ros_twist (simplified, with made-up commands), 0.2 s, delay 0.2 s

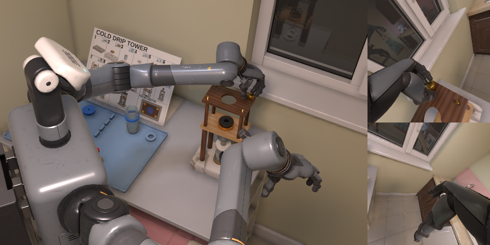R 541 -224 1338, 0 0 -100, 100 0 0, 96, tips 17 -13 122, 29 106 123, 6 107 125, -18 107 121. L 731 256 1161, -1 -1 -100, -99 -14 1, 27, tips 17 -26 124, 26 -70 125, 6 -68 125, -13 -41 59. Base. Camera -14 -780 2315, 30 62 -72, 91 -40 3

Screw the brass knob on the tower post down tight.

right_twist: {linear: {x: 0.000, y: 0.000, z: 0.000}, angular: {x: 0.00, y: 0.00, z: 0.00}}
right_gripper: {position: 0.096}
right_thumb: {thumb_x: 0.000, thumb_y: 0.000, thumb_z: 0.000}
right_index: {index_x: 0.000, index_y: 0.000, index_z: 0.000}
right_middle: {middle_x: 0.000, middle_y: 0.000, middle_z: 0.000}
right_ring: {ring_x: 0.000, ring_y: 0.000, ring_z: 0.000}
left_twist: {linear: {x: 0.001, y: -0.004, z: -0.004}, angular: {x: -0.01, y: 0.02, z: 2.02}}
left_gripper: {position: 0.031}
left_thumb: {thumb_x: 0.000, thumb_y: 0.000, thumb_z: 0.000}
left_index: {index_x: 0.000, index_y: 0.000, index_z: 0.000}
left_middle: {middle_x: 0.000, middle_y: 0.000, middle_z: 0.000}
left_ring: {ring_x: 0.000, ring_y: 0.002, ring_z: 0.008}
cmd_vel: {linear: {x: 0.000, y: 0.000}, angular: {z: 0.00}}
